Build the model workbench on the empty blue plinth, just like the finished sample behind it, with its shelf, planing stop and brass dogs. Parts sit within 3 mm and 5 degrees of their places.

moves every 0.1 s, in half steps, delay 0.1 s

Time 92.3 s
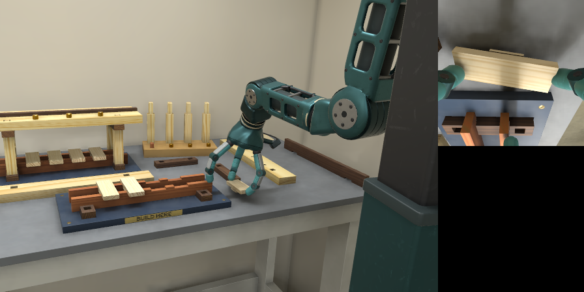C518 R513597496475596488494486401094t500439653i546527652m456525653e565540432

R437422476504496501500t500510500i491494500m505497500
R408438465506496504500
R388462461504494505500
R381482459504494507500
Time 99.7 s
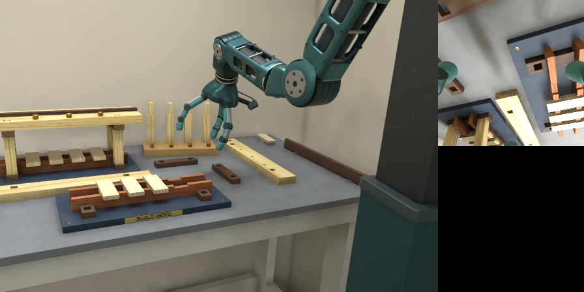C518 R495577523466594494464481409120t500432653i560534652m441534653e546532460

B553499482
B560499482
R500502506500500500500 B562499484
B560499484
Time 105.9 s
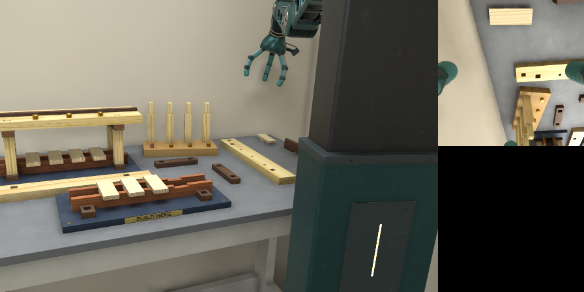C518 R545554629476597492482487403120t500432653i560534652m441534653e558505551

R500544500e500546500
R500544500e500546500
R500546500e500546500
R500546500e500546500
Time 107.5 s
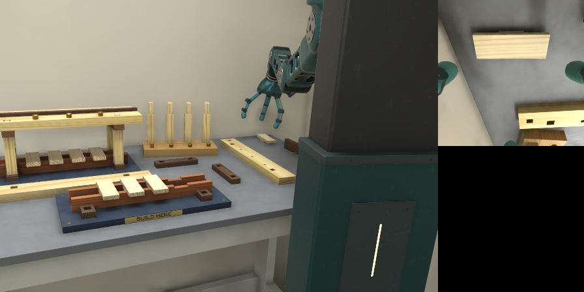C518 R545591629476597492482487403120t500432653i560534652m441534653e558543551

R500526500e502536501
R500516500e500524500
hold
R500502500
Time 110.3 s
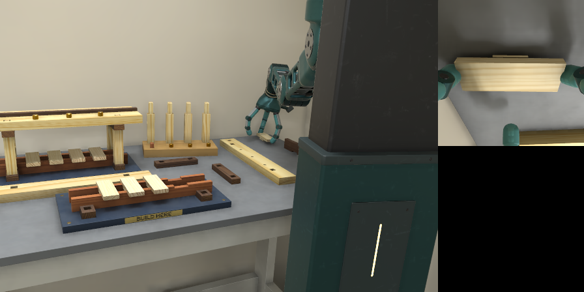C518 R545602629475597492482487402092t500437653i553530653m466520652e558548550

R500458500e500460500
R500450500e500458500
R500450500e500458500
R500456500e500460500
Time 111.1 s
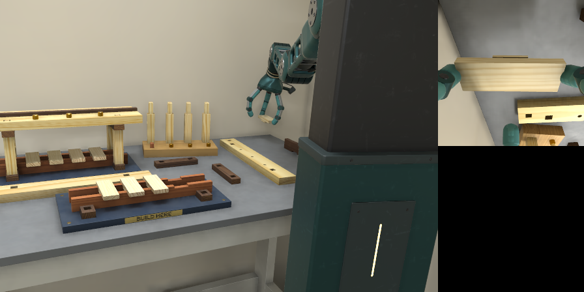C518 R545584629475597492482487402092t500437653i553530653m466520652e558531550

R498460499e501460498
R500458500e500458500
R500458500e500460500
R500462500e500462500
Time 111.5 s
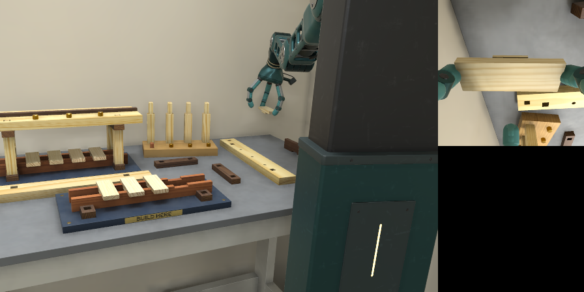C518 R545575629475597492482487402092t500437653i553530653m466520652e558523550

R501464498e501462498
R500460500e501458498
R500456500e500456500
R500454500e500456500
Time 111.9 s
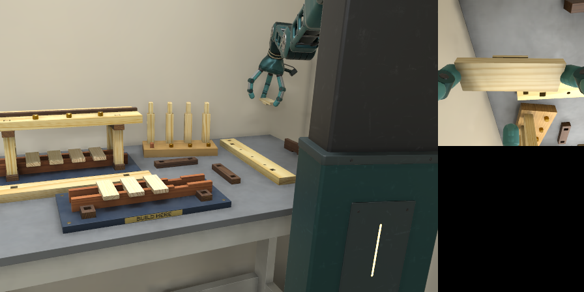C518 R545567629475597492482487402092t500437653i553530653m466520652e558514550

R500458500e500458500
R500460500e500460500
R500460500e500460500
R500460500e500460500
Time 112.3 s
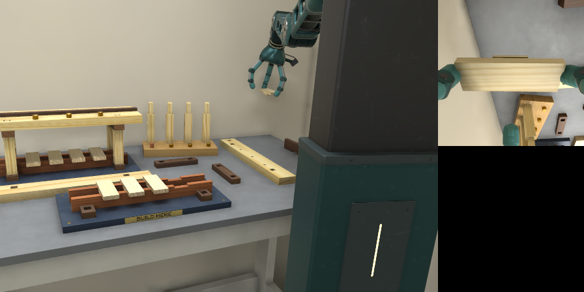C518 R545558629475597492482487402092t500437653i553530653m466520652e558506550

R500462500e500460500
R500462500e500460500
R500460500e500460500
R500460500e501460498
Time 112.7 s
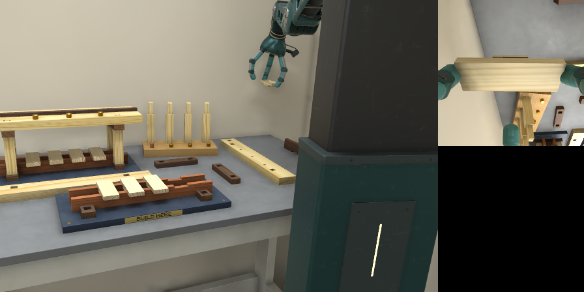C518 R545550629475597492482487402092t500437653i553530653m466520652e558497550

R500464500e501460498
R500474500e501464498
R501486498e501478498
hold
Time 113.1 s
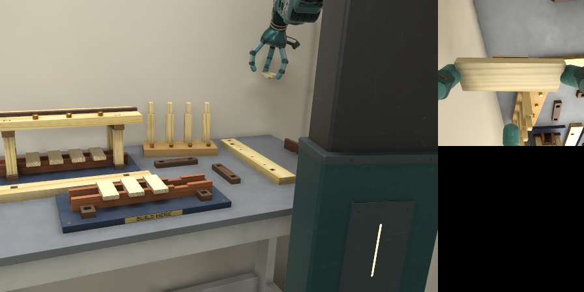C518 R545545629475597492482487402092t500437653i553530653m466520652e558490550

R500500500
hold
hold
hold
R491502484
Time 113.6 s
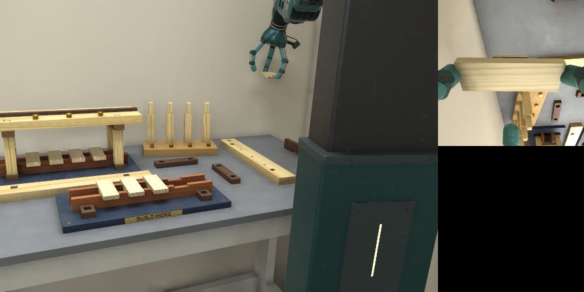C518 R545545629475597492482487402092t500437653i553530653m466520652e558490550

R482508466
R469518437500498500500
R460522418
R450528400500498500500
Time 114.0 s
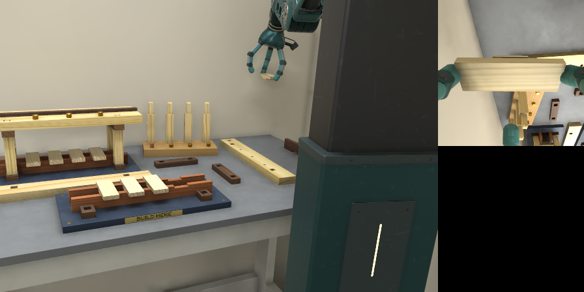C518 R540547620476597492483488402092t500437653i553530653m466520652e555506541

R445530391
R445532386497496500500
R444532385497496500500
R445532386497496500500
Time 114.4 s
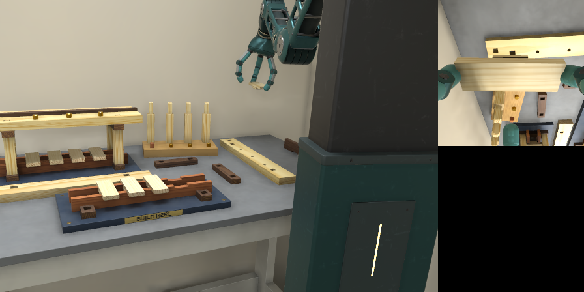C518 R529553597476597492484488402092t500437653i553530653m466520652e551523522

R444532388
R444532388497498500500
R442532387497496500500
R444532388
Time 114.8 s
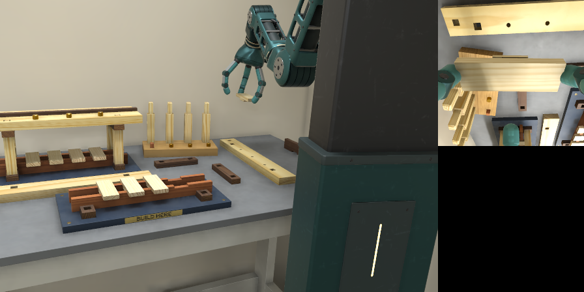C518 R517560574476597492486488402092t500437653i553530653m466520652e549533504

R444532388500496500500
R444532388
R446532389
R446532389497498500500
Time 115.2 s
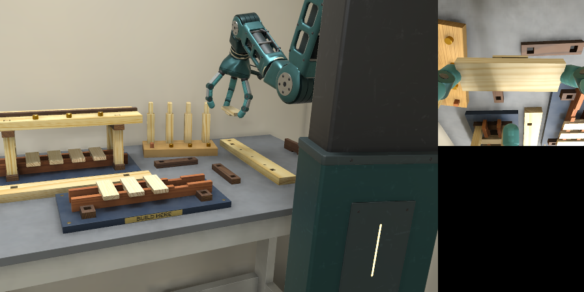C518 R506567551476597492488489401092t500437653i553530653m466520652e551538487

R446532389497496500500
R444532388
R444530388500496500500
R444530388
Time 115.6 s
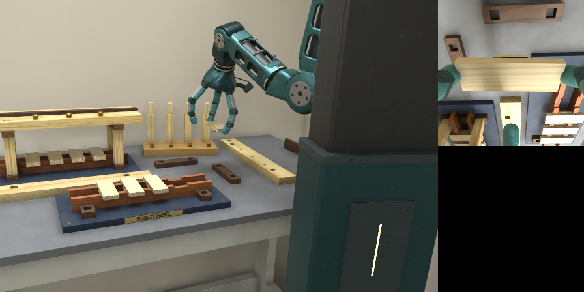C518 R494573527476597491489488401092t500437653i553530653m466520652e555540477

R445532386497498500500
R444532388497498500500
R447532390497496500500
R450528400
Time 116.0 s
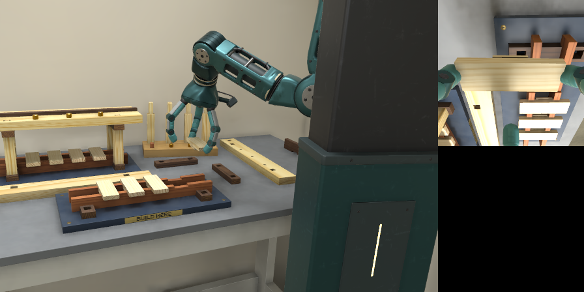C518 R483580504477597491491488401092t500437653i553530653m466520652e555540474

R457526411
R467530438499498502500
R482534466
R494532488
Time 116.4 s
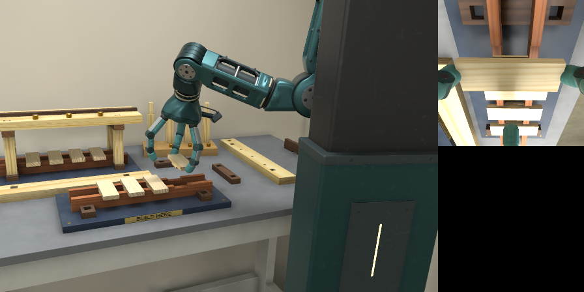C518 R475586488477597491493489401092t500437653i553530653m466520652e552540473

R498526496
R500514500
hold
hold
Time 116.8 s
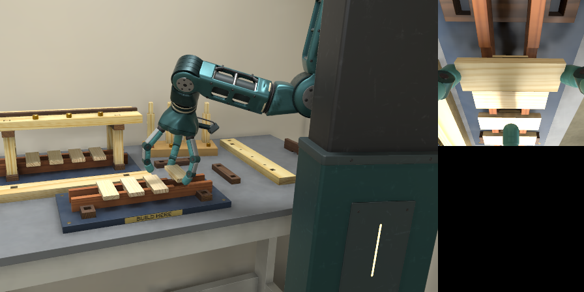C518 R474590487476597490493488401092t500437653i553530653m466520652e552540473

R500500500
R500504503
R500508503498500499500
R500510503
R499508502
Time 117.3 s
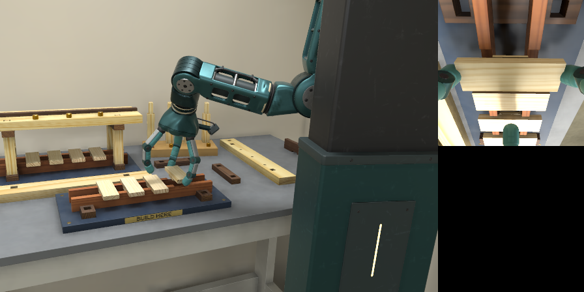C518 R474592487477597489493487401092t500437653i553530653m466520652e552540473

R500506500
R501506498
hold
R500504500
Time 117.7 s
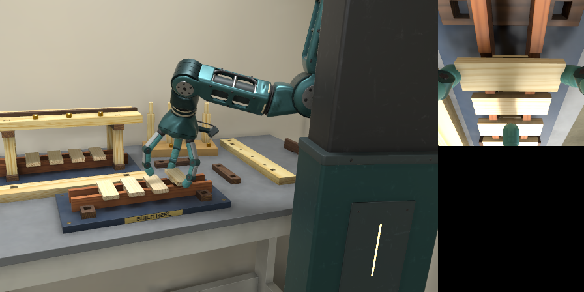C518 R474593487477597489493487401092t500437653i553530653m466520652e552540473

R500506500
R500506500
R500506500
hold
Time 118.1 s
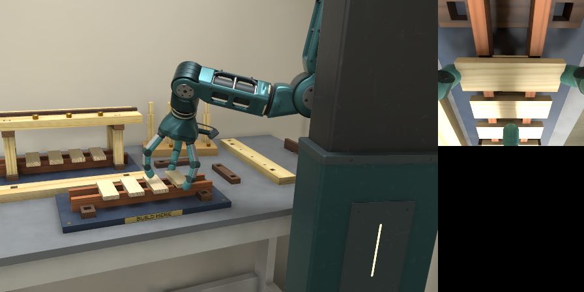C518 R474594487477597489493487401092t500437653i553530653m466520652e552540473

R500504500
R500504500
R500504500
R500504500
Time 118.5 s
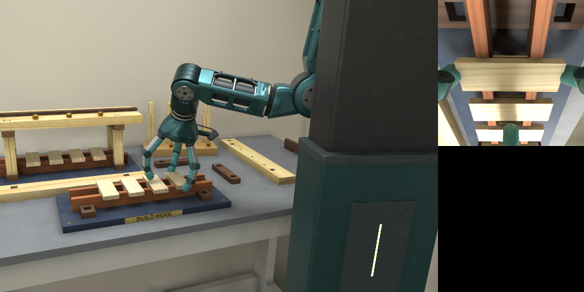C518 R474595487477597489493487401092t500437653i553530653m466520652e552540473

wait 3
Rt500506500i492495500
Rt500501500i500500501
Rt500499500i501500500m499501500
Rt500498500i501501500m498501500
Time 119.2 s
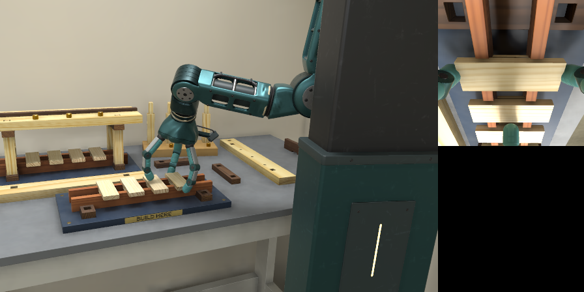C518 R474596487477597489493487401096t500435652i555532653m465520652e552540473

Rt500498500i501501500m497502500
Rt500497500i502501500m497502500
Rt500493500i507504500m489507501
Rt500495500i507504500m484509501
Rt500499500i504502500m482510501
Rt500504500i499500500m488507500
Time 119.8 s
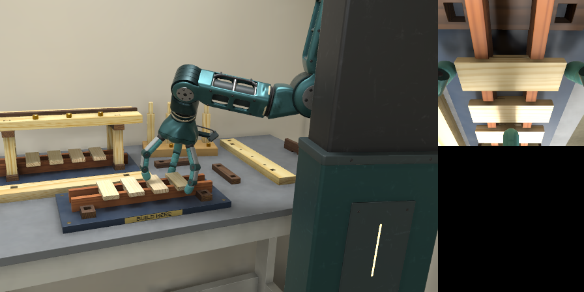C518 R474596487477597489493487401116t500430652i562536653m450529653e552540473

Ri497498499
Rt500503500i496498499
Ri497498500
hold
hold
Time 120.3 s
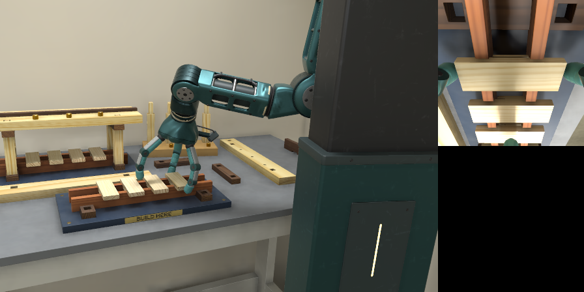C518 R474596487477597489493487401115t500434652i557533652m444532653e552540473

R500480500
R500458503
R502430514501498498500
R505414531502498497500t500502500i498499500m502499500
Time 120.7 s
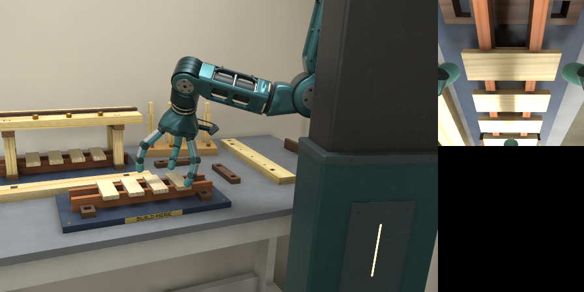C518 R474588488477597489493487401114t500434652i557533653m444533653e552540473

R511412561502496497500t500508500i493496500m506496500
R516428592503492495500t500511500i490494500m510494500
R521450617505490493500t500510500i490494500m510494500
R521468627507490493500t500507500i490494500m510494500
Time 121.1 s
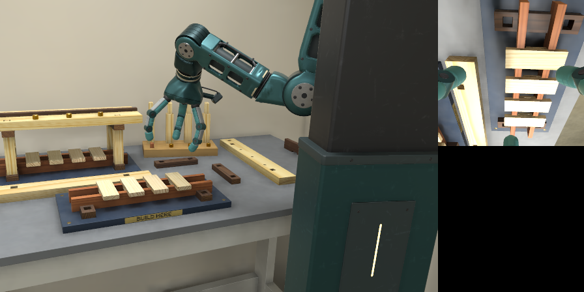C518 R478572505480598490498490401095t500444652i548528653m452528653e547539476

R522480630507490493500t500504500i490494500m510494500
R522486630507490493500t500504500i490494500m510494500
R523490631506490492500t500506500i490494500m510494500
R523490628506490492500t500510500i489494500m511494500
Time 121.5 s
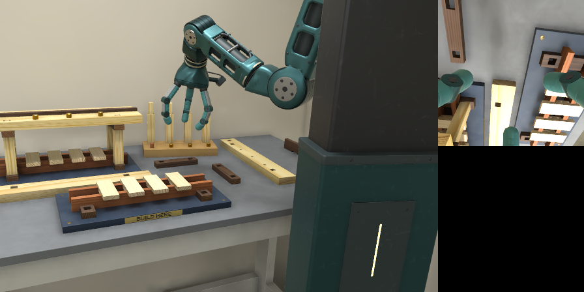C518 R483569532486599493505493400073t500450652i537521653m463521653e542537485

R523488628507490493500t500512500i489494500m511494500
R523488631507490493500t500512500i495497500m505497500
R523488631507490493500t500512500i495497500m505497500
R522488630507490493500t500501500i497498499m503498499
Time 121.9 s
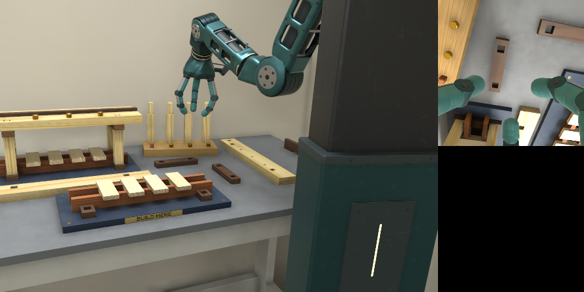C518 R488567560492600495512496401050t500464652i528516653m472516653e536532499

R522488630506490492500t500503499i492495498m509495498
R521488627505490493500t500504500i499499500m501499500
R520490619506492495500t500503500i499499500m502499500
R517490605506492495500t500506499i495497498m504498498
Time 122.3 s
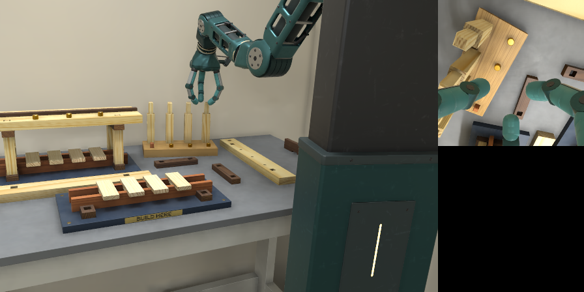C518 R493564586498600498519498402040t500468652i524514652m477513652e533522516

R512492577503494495500t500502500i502501500m498501500
R507496549504496498500
R501500523503498500500t500500501
Ri502501501
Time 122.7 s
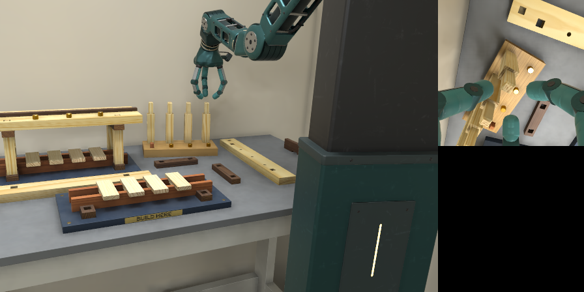C518 R495563598500600499522499402041t500470652i525514652m476514652e531516524

R498498499
hold
R498502499
R500516500
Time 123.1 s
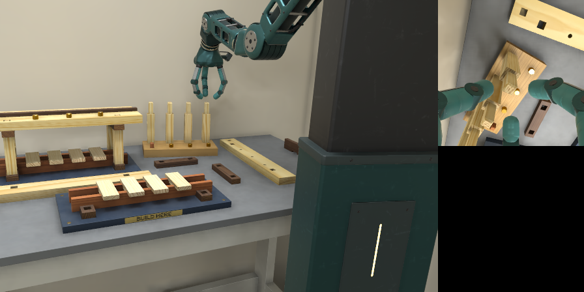C518 R495563598500600500522500402041t500471653i525515652m475514652e531516524

R500532500
R501552498
R500562497
R500562497
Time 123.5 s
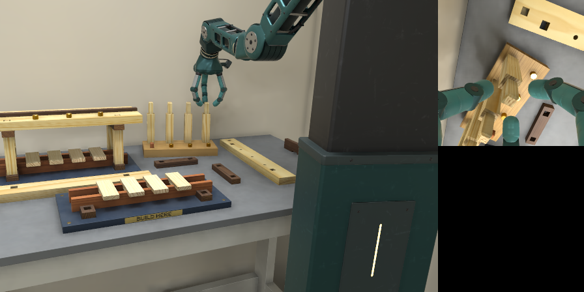C518 R495574598500600500522500402041t500471653i525515652m475514652e532516524

R500554497502502501500
R500544500
R500534500t500503500i498499500m502499500
R500518500t500505500i496498500m504498500
